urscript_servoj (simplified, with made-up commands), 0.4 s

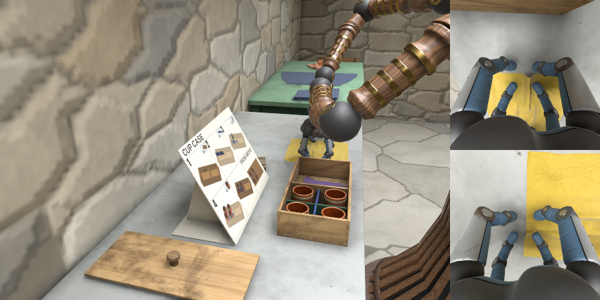R joints 58 87 -132 119 61 -59 25, 494 -320 19, 0 -6 -100, 68 73 -4, 55, tips 0 -36 179, 38 -1 178, -1 39 178, -37 0 179. L joints 24 49 -99 105 48 -97 -51, 489 -49 20, -1 6 -100, 68 73 4, 54, tips 0 34 179, 37 0 179, 1 -39 179, -39 1 178. Torso joints 428. Base. Camera 394 1338 624, 30 -88 -38, -95 -31 -3
right: servoj([1.0050, 1.5152, -2.3125, 2.0694, 1.0702, -1.0268, 0.4301])
right: rq_move(183)
right: set_thumb([0.000, -0.036, 0.179])
right: set_index([0.038, -0.001, 0.178])
right: set_middle([-0.001, 0.039, 0.178])
right: set_ring([-0.037, 0.000, 0.179])
left: servoj([0.4218, 0.8605, -1.7234, 1.8258, 0.8443, -1.6852, -0.8830])
left: rq_move(185)
left: set_thumb([0.000, 0.034, 0.179])
left: set_index([0.037, 0.000, 0.179])
left: set_middle([0.001, -0.039, 0.179])
left: set_ring([-0.039, 0.001, 0.178])
set_torso([0.428])
set_base([0.000, 0.000, 0.0000])

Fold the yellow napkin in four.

right: servoj([0.9923, 1.5066, -2.3105, 2.0671, 1.0652, -1.0382, 0.4446])
right: rq_move(202)
right: set_thumb([0.000, -0.028, 0.179])
right: set_index([0.032, 0.000, 0.179])
right: set_middle([0.000, 0.031, 0.179])
right: set_ring([-0.028, 0.000, 0.179])
left: servoj([0.4017, 0.8587, -1.7173, 1.8096, 0.8443, -1.6868, -0.8784])
left: rq_move(203)
left: set_thumb([0.000, 0.026, 0.179])
left: set_index([0.028, 0.000, 0.179])
left: set_middle([0.000, -0.032, 0.179])
left: set_ring([-0.031, 0.000, 0.179])
